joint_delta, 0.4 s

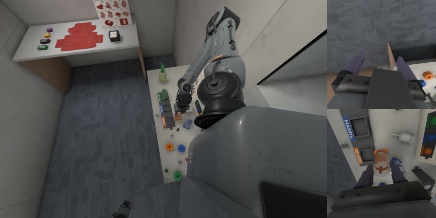R joints 53 97 -121 135 -29 -37 -9, 105 -385 164, -1 0 -100, -92 -40 0, 49. L joints -20 2 -3 122 3 -103 1, 314 235 166, 0 0 -100, 0 -100 0, 94. Torso joints 613. Base. Head -80 66. Camera 170 -58 923, 7 -40 -91, -98 -18 0

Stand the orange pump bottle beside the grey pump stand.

R503489506497488499514496 L501500500500500500500500 B500500500 E501500
